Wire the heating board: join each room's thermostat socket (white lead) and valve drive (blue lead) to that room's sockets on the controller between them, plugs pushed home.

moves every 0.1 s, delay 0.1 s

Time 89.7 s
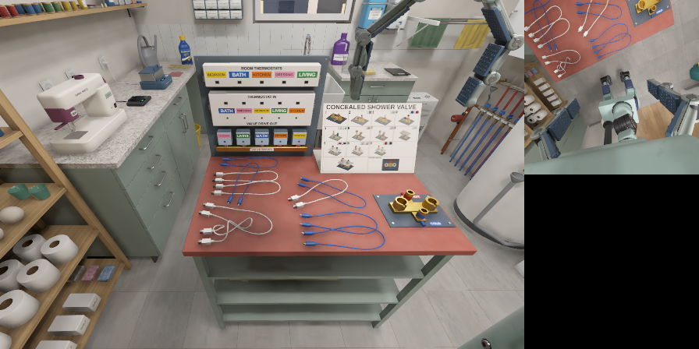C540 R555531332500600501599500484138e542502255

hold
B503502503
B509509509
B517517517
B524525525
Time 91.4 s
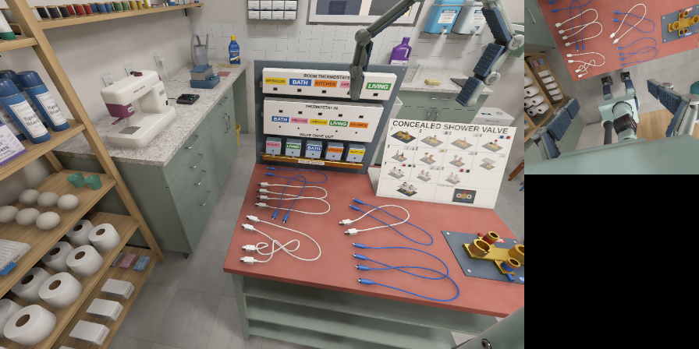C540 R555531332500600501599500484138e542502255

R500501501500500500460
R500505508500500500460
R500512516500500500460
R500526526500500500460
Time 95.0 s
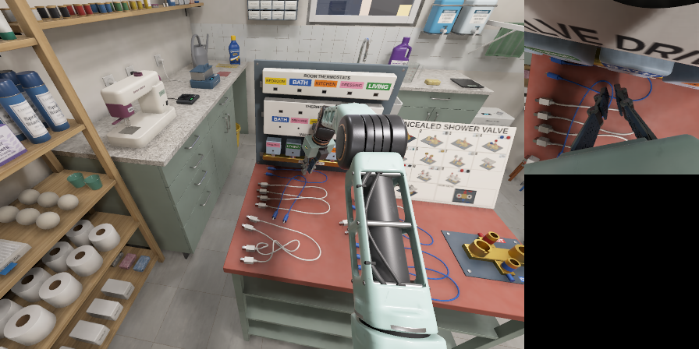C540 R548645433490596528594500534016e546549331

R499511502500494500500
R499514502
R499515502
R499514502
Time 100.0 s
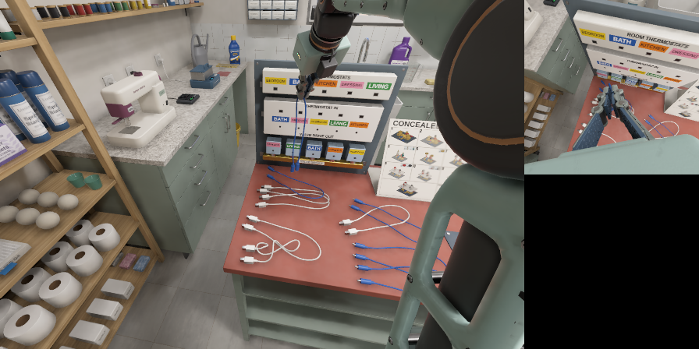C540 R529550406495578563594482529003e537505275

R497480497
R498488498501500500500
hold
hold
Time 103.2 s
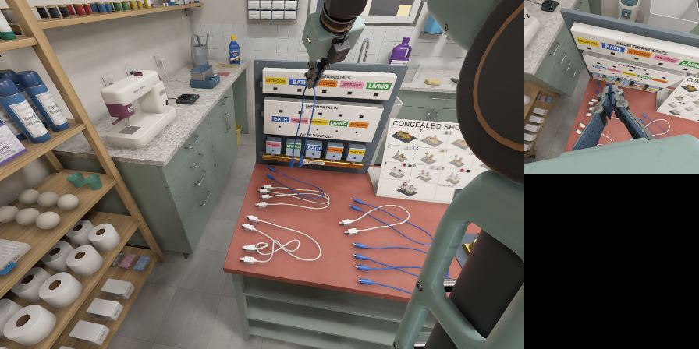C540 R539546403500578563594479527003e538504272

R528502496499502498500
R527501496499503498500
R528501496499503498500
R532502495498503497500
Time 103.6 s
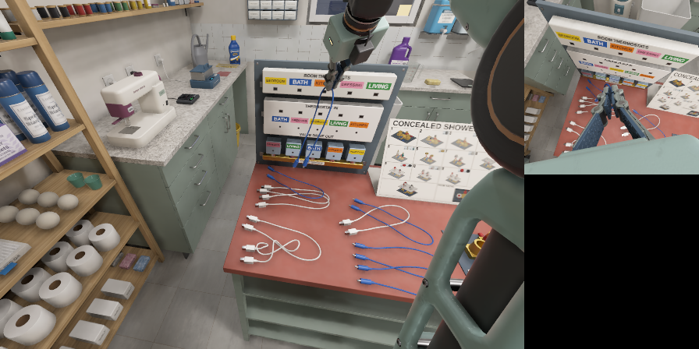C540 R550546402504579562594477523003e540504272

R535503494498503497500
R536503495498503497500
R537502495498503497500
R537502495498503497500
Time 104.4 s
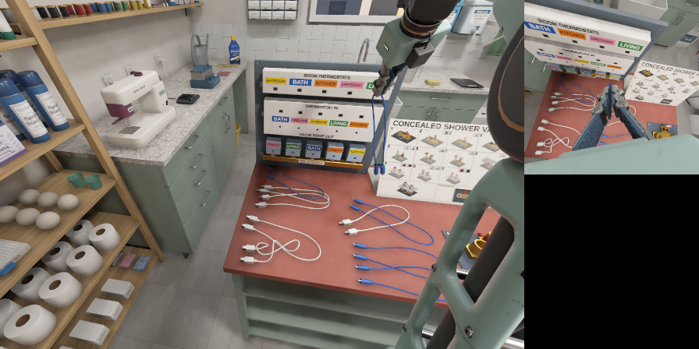C540 R582548397516581556594470517003e544505275

R543506494498504496500
R545508494498504496500
R545510494498504496500
R544513494498504497500
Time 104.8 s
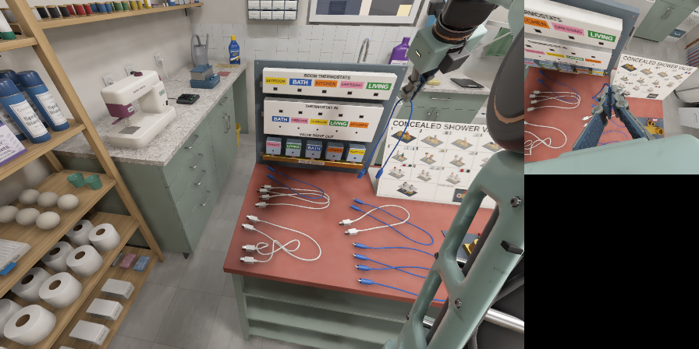C540 R602552395523582553593466513003e548506279

R544514494498504497500
R543514494498503496500
R543514494498503496500
R544514494498504496500e509507515
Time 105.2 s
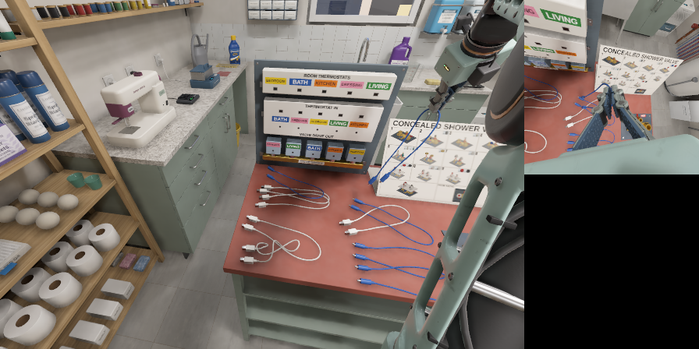C540 R621558392529582549592462509003e553509285

R544515494498504496500
R542515494498503497500
R543514493499502498500
R541515494
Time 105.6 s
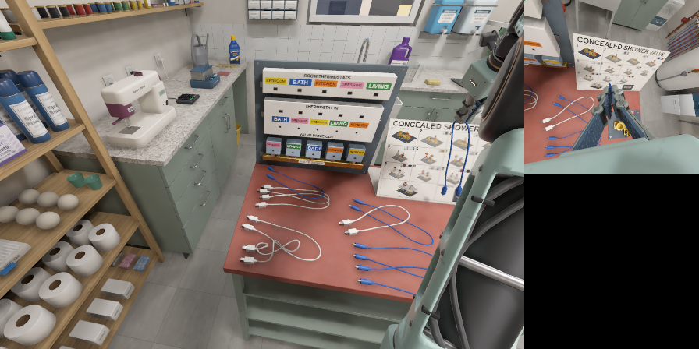C540 R641565389535582545591459506003e559513291

R537516494
R528518493
R516521493
R500525493
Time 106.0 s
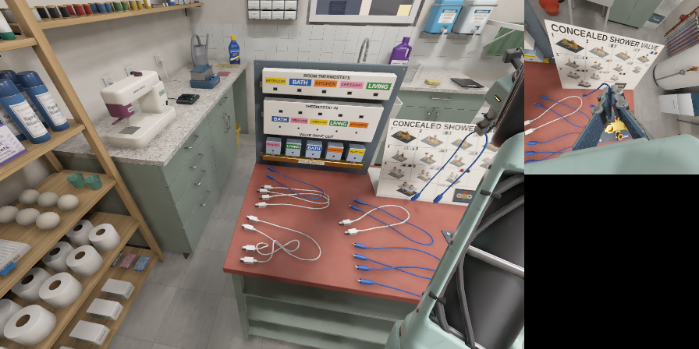C540 R653574386535582545591458506003e566516293

R487528493
R476530493
R470532492
R467532492
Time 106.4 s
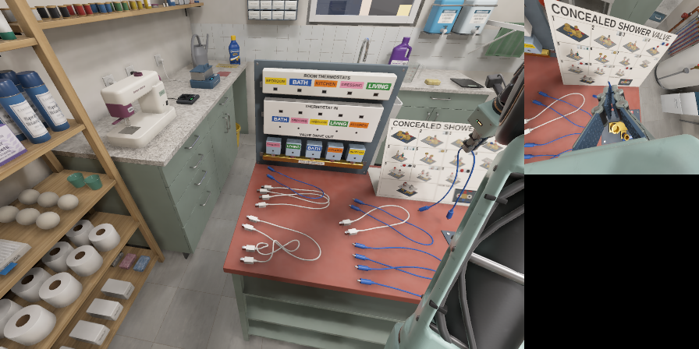C540 R644587383536582545590458506003e560512289

R466531492
R465530492
R465530492
R464530492
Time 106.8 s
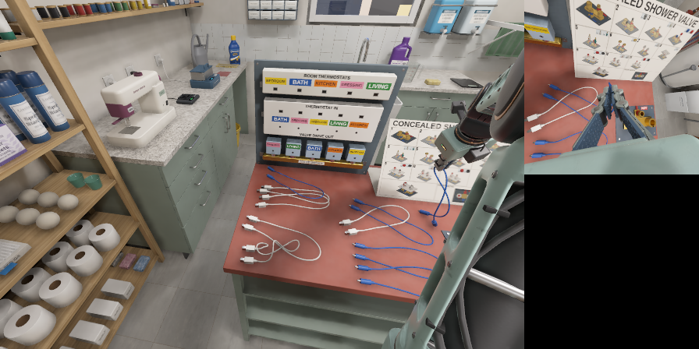C540 R629600380536582545590458506003e553509285

R465530493
R469529493
R472528494
R476527494
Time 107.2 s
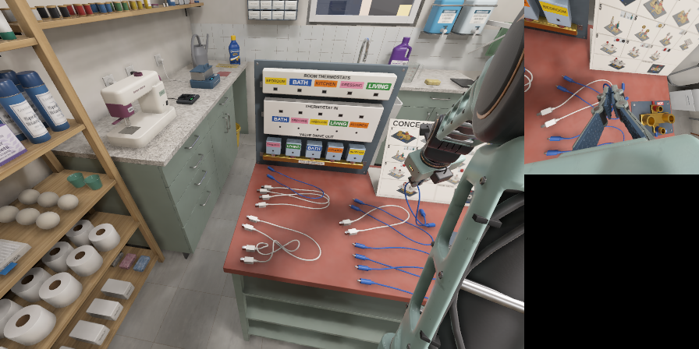C540 R615613376535582545590458506003e548508284

R476528495
R477530495
R479530495
R480531495
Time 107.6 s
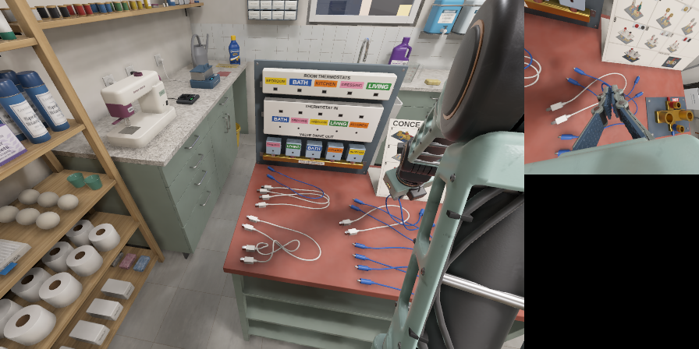C540 R605626374535582545590458506003e544509288

R480531496
R481528496
R482524496
R482521496
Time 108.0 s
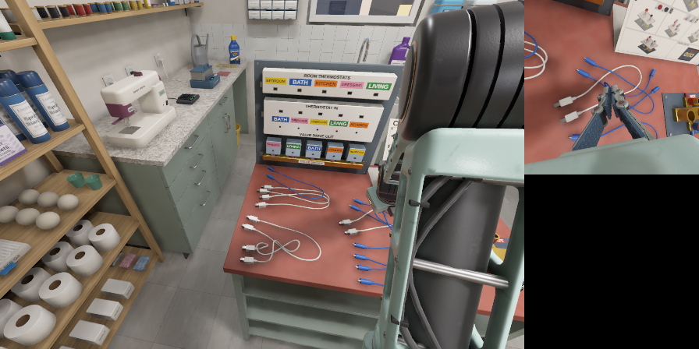C540 R596638372535582545591458506003e540513295

R483520496
R482520496
R481519496
R482516497
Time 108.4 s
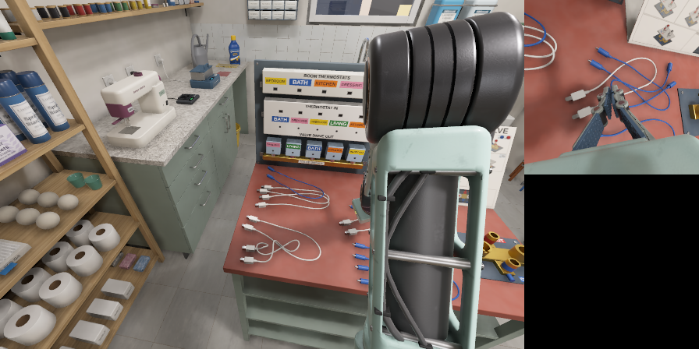C540 R588647370535582545591458506003e534516300

R485513497
R492507498
hold
hold
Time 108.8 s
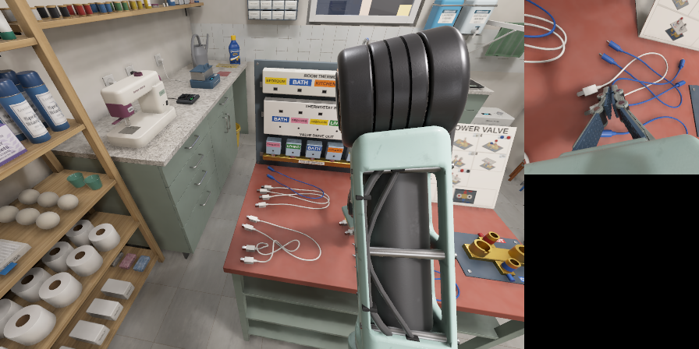C540 R584651369535582545591458506003e531518303

hold
R500500500500500500520
hold
R500500500
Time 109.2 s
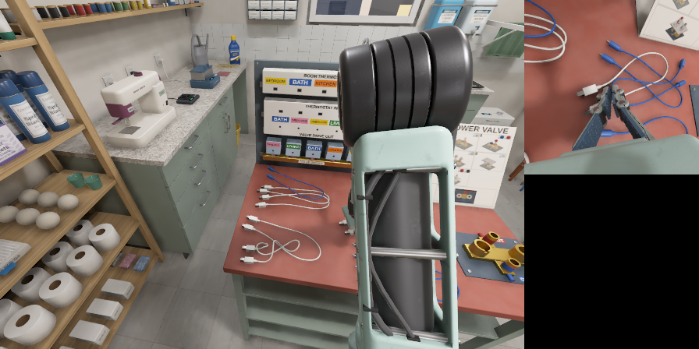C540 R584651369535582545591458506011e531518303

hold
R500499500
R501494500
R503488500500500499500
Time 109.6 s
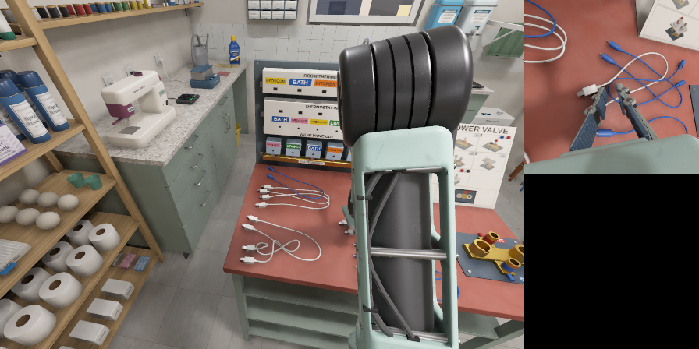C540 R585650369535582545591458506023e531517302

R502480500
R500474501
R500481500
R500493500
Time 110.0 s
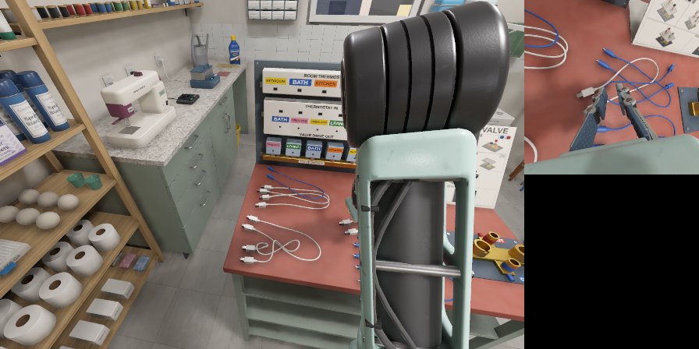C540 R585641370535582545590457506023e529513295

R501500501500500500500
hold
R500500500
R500499500
R498490503499498501500
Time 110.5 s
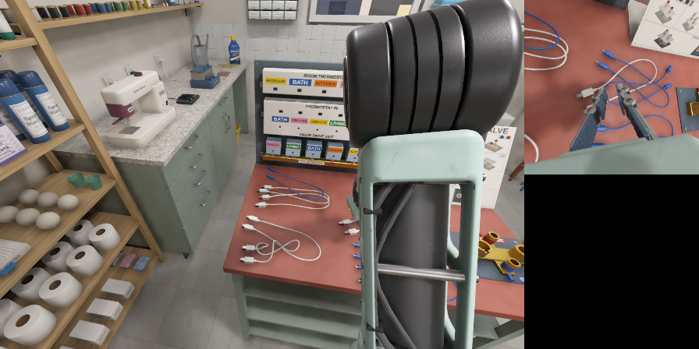C540 R585641370535582545590458506023e529513295

R496479508498496502500
R490481522496491504500
R483492537494487507500
R481500545493484508500e534508517
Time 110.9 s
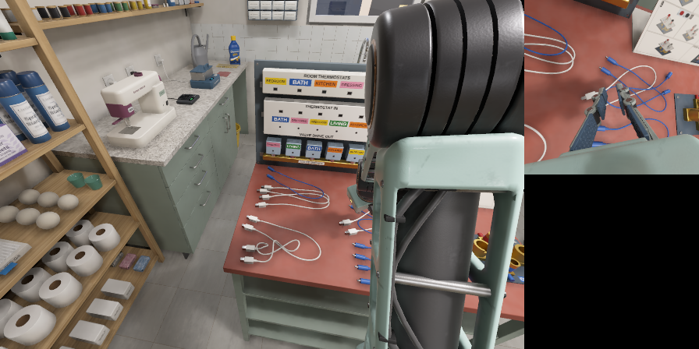C540 R582634377527585544591462517023e538511292

R478501546492481509500e534514523
R477501545492480510500e533519528
R479501545492480511500e530524532
R478501544492480510500
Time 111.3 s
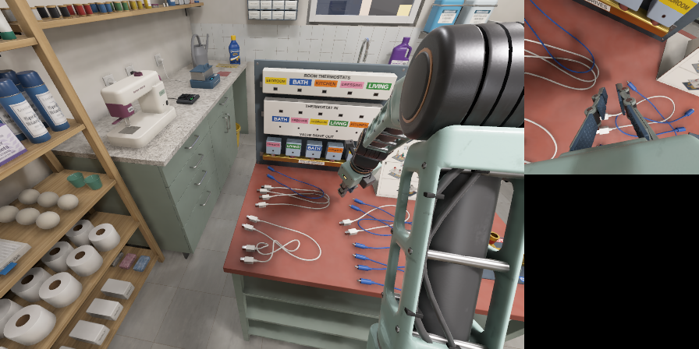C540 R573634396504593537586478545023e550519304

R479502543492481509500
R480505539494484508500
R484509534496488507500
R489514522497492505500
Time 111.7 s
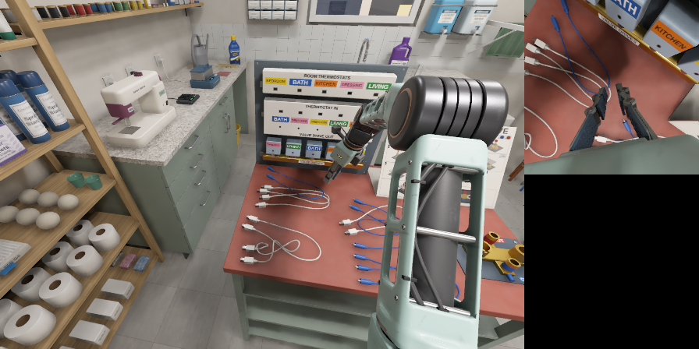C540 R564636414484596524573495568023e558536320

R494520511498495503500
R497516504500497501500
hold
hold
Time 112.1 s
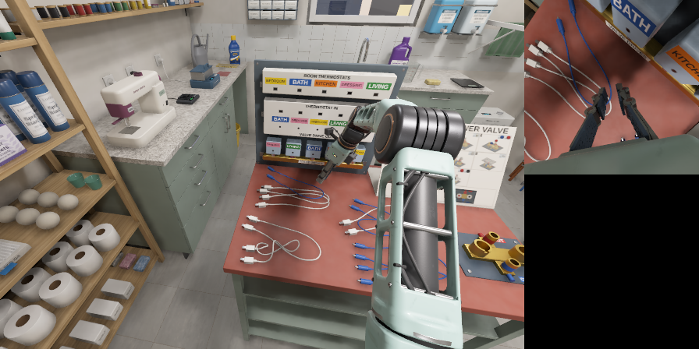C540 R562642419479596520568500573023e559543325

hold
R497508498500500500493
R494515497
R495517499
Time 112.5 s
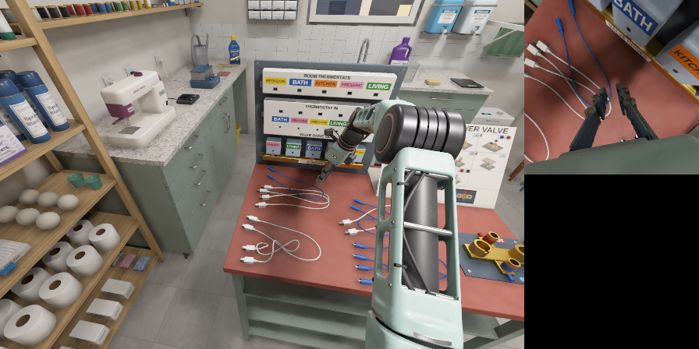C540 R560645418479596520568500573016e559543325

R497516501
R498515502
R499514502
R499508501
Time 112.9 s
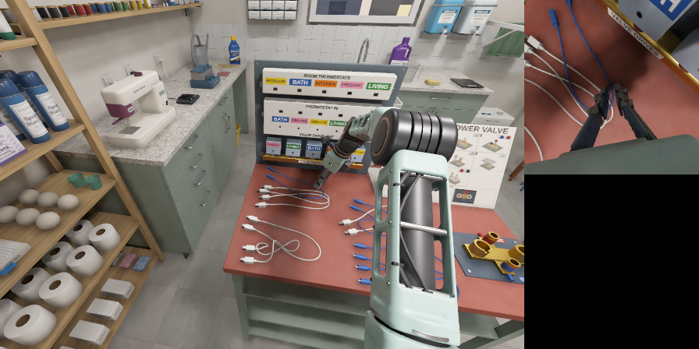C540 R559651418479596520568500573016e559546327

R500502500
hold
hold
R500502501500500500484
hold
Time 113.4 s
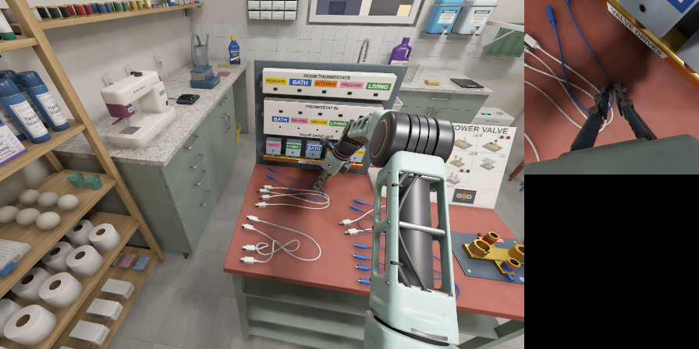C540 R559652419478596520568500573016e559546328

hold
hold
hold
hold
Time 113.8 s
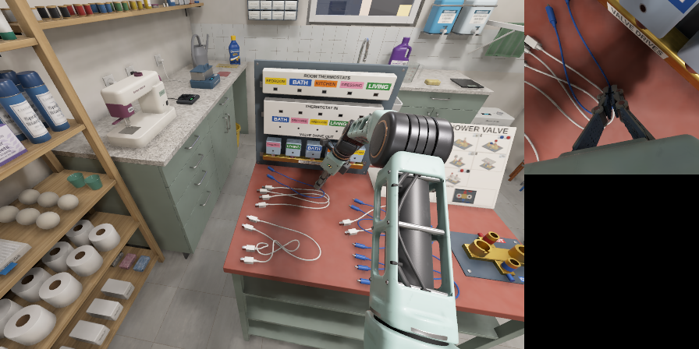C540 R559652419478596520568500573002e559547328

hold
hold
R504496499500502500500
R508492499500503500500
R514491499500503500500
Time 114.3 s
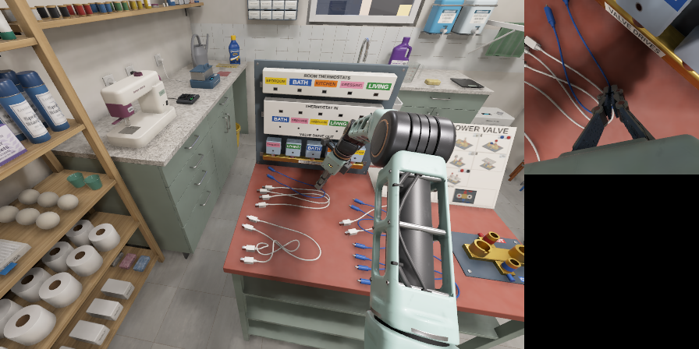C540 R561651418479596521570500572002e560545327

R519493499500504500500
R524496498500505500500
R527498498500505500500
R530499498500506500500
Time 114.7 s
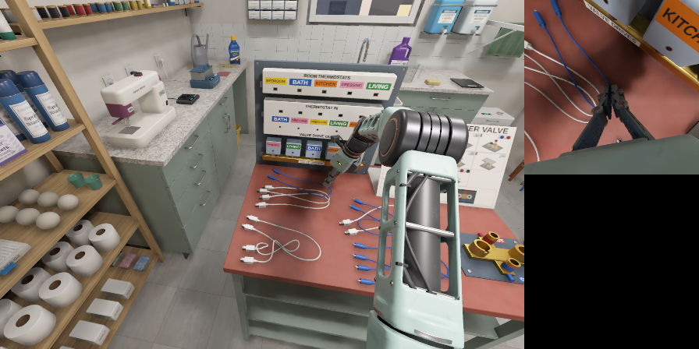C540 R571649418480596522575500567002e563545325

R532499498500506500500
R533498497500506500500
R534498496500506499500
R532498492500507499500
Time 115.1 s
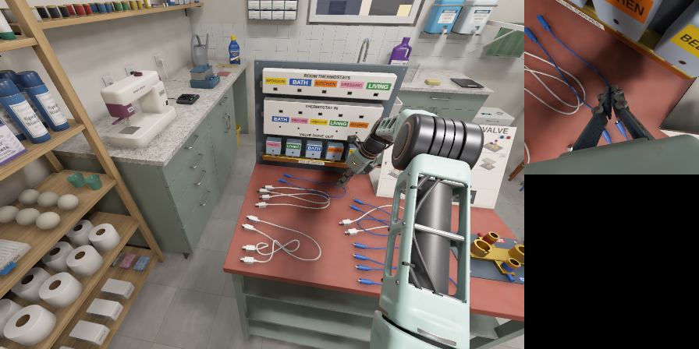C540 R587648416483596524581500558002e569547324

R531499487500507500500
R532499481500507500500
R532500479500507500500
R531500478500507500500
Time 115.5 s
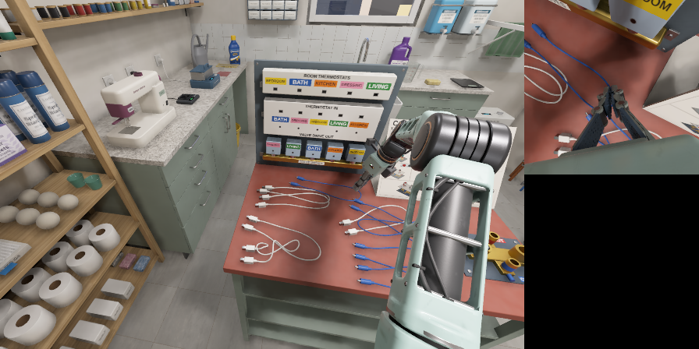C540 R599648409485596526587500550002e574544320

R529500479500507500500
R529500481500507500500
R529500482500507500500
R532500486500507500500
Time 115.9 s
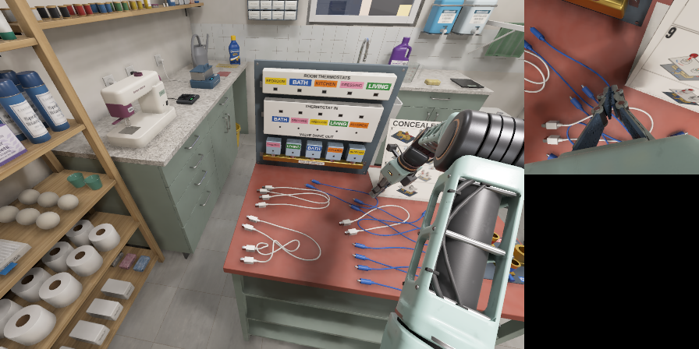C540 R612648400488595527591500541002e579541315

R533500489499507500500e509505498
R532500492499506500500e509508500
R531500494500506499500e510508499
R530501494501506499500e511508498
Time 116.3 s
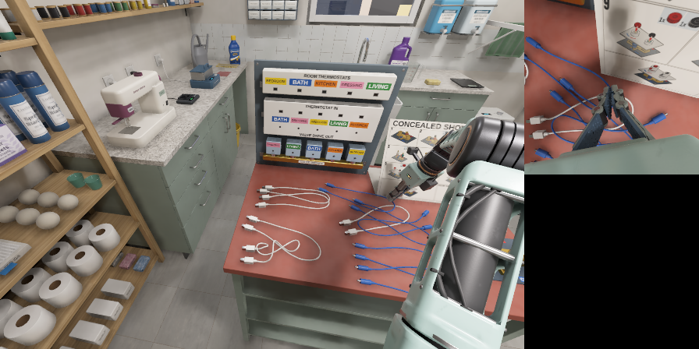C540 R628648396491596528595500530002e584544314

R527501495501505500500
R524504495500505500500
R521507496500505499500
R518509497500504499500
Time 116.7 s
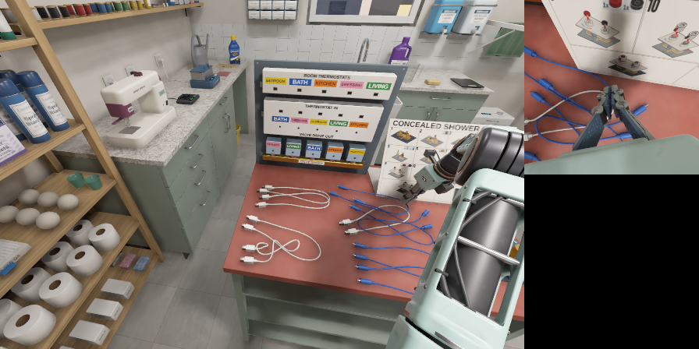C540 R638649394493596529597500524002e589548314

R514509497500503500500
R509506499
hold
hold
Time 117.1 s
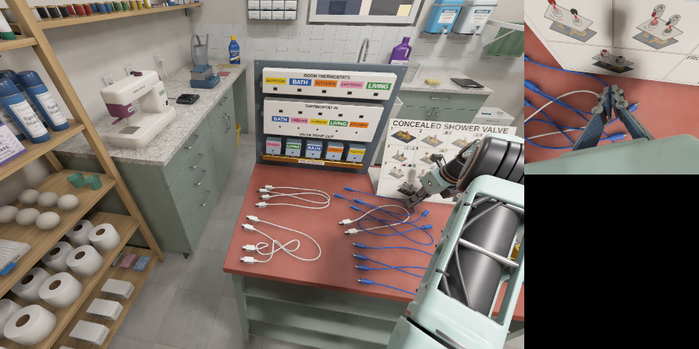C540 R642652394494595529598500521002e591551314

hold
R500500500500500500521
hold
hold
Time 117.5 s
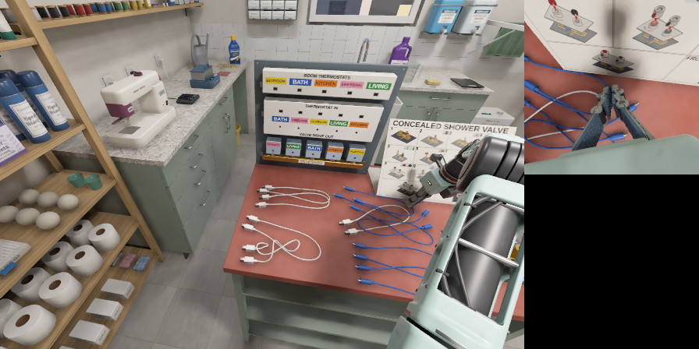C540 R642652394494596529598500521013e591551314

hold
hold
R498492498
R494480495500501500500
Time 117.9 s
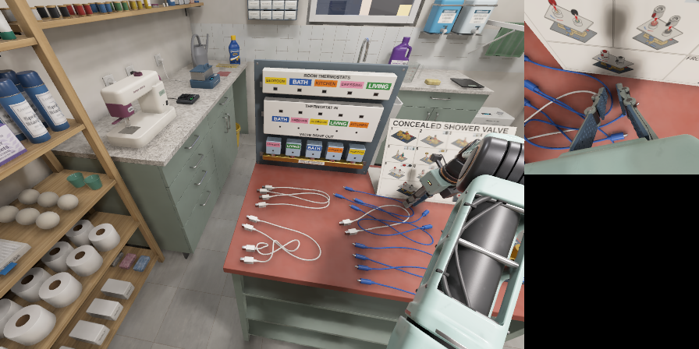C540 R641651393494595529598500521024e590550313

R479477496498503501500
R459484502496504503500
R445491508493506503500
R441493508492508503500
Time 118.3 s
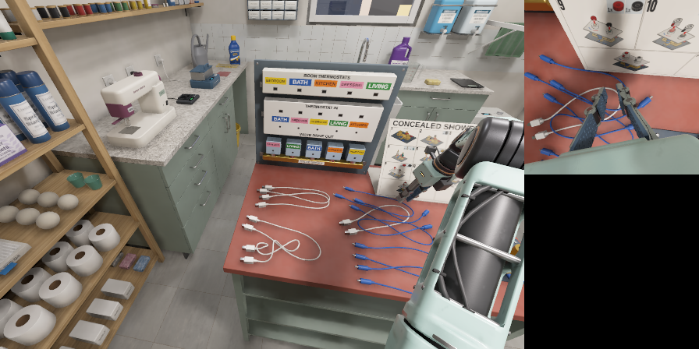C540 R626643394493597524599504515024e580540314

R441493508491509502500
R442493507490510502500
R442494508491511501500
R444494508492510499500
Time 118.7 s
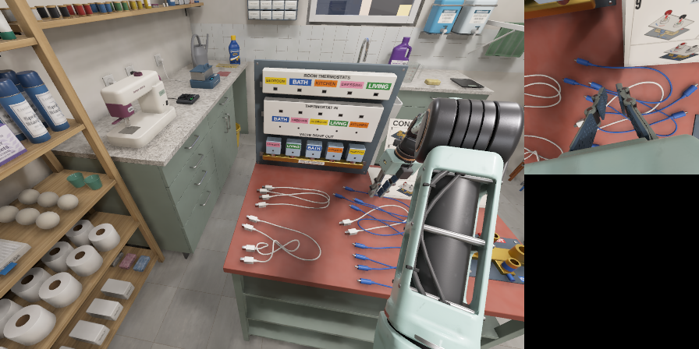C540 R600640397493599512600507499024e565536318

R443493508492510498500e459498511
R443493508493509497500
R447495507495508497500
R455498506496506497500
